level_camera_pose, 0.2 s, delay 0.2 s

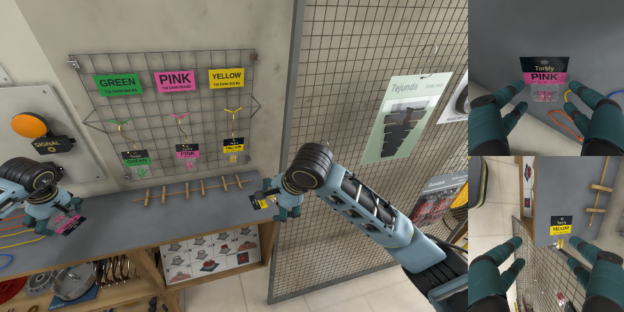R 124 427 340, -10 93 36, -30 -37 88, 66, tips 19 -41 131, 19 41 131, -19 41 131, -19 -41 131. L -534 487 327, -33 93 13, -35 1 -94, 63, tips 19 40 131, 19 -39 131, -19 -36 131, -19 36 131. Base. Head 0 37. Camera 516, 0 61 80, 100 0 0
R531607335490593536470463588066t500500500i500500500m500500500r500500500 L366622332467593513465501406063t500500500i500500500m500500500r500500500 B500500500 E500500

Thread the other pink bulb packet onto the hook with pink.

Rt500501500 L373621329496600506465504406066t500501500i500498500m500495500r500505500
